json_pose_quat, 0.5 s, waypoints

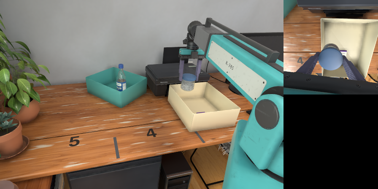R 422 -501 224, -6 9 -99, -80 -60 0, 82. Camera 196 428 622, 43 -76 -49, -86 -51 3
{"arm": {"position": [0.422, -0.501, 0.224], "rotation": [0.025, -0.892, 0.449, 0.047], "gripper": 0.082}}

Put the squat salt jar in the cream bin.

{"arm": {"position": [0.392, -0.588, 0.154], "rotation": [0.025, -0.865, 0.499, 0.046], "gripper": 0.076}}
